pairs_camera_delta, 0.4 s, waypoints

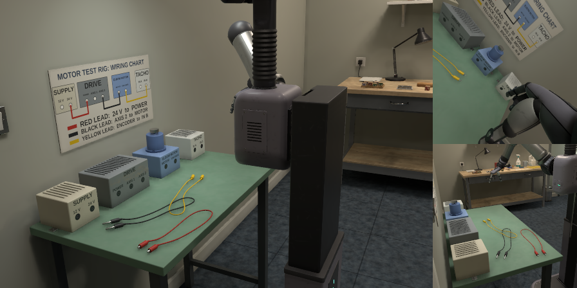R 108 -135 1728, 3 95 30, -88 -11 45, 61, tips 13 -11 103, 13 89 104, 5 37 63, -9 34 56. Base. Camera 660, -3 -95 -30

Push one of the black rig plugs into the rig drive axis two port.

position x=-44 y=+34 z=-44 rotation rx=-4.9 ry=+2.8 rz=+3.7 grip=-23 thumb thumb_x=+0 thumb_y=+17 thumb_z=+1 index index_x=+0 index_y=-18 index_z=+1 middle middle_x=+0 middle_y=+0 middle_z=+0 ring ring_x=+0 ring_y=+0 ring_z=+0 | base forward=+0 left=+0 turn_left=+0.0
